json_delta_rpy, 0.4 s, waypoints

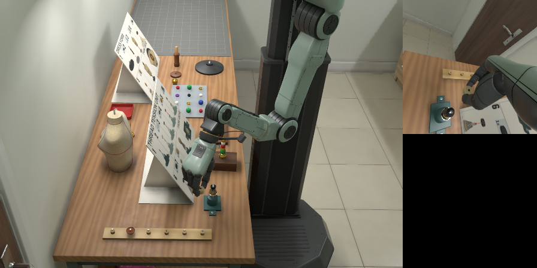R 405 -386 114, 1 -1 -100, 81 -58 1, 9, tips 20 36 149, 21 75 150, 8 53 76, -13 51 67. Base. Camera 1485 -431 1163, -79 3 -61, 3 100 2

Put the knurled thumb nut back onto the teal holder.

{"arm": {"position": {"x": -35.7, "y": 40.9, "z": 11.4}, "rotation": {"roll": 0.5, "pitch": 0.5, "yaw": 14.5}, "grip": 0.00, "thumb": {"thumb_x": 0.9, "thumb_y": 11.6, "thumb_z": -3.8}, "index": {"index_x": 1.7, "index_y": -12.4, "index_z": -3.4}, "middle": {"middle_x": 0.0, "middle_y": 0.0, "middle_z": -0.1}, "ring": {"ring_x": 0.0, "ring_y": 0.0, "ring_z": -0.1}}, "base": {"forward": -0.1, "left": 0.0, "turn_left": 0.0}}
